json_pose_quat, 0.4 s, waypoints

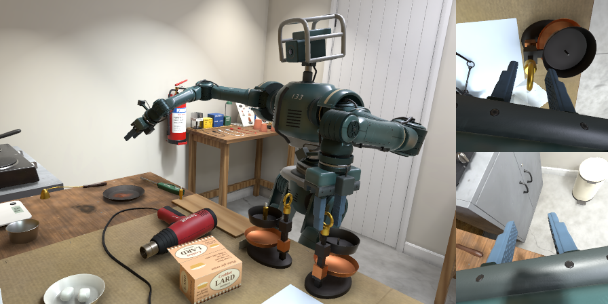R 636 -411 1070, 49 -56 -67, -75 -66 1, 45. L 434 576 1077, -1 0 -100, -100 4 1, 40. Base. Camera 947 1052 1394, -46 -85 -25, -88 47 5
{"right": {"position": [0.636, -0.411, 1.070], "rotation": [0.171, 0.833, -0.374, 0.370], "gripper": 0.045}, "left": {"position": [0.434, 0.576, 1.077], "rotation": [0.002, 0.692, -0.721, -0.004], "gripper": 0.040}, "base": [0.000, 0.000, 0.000]}

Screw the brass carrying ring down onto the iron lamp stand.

{"right": {"position": [0.636, -0.411, 1.071], "rotation": [0.169, 0.835, -0.370, 0.371]}, "left": {"position": [0.435, 0.575, 1.078], "rotation": [0.003, 0.833, -0.554, -0.004]}, "base": [0.000, 0.000, -0.001]}
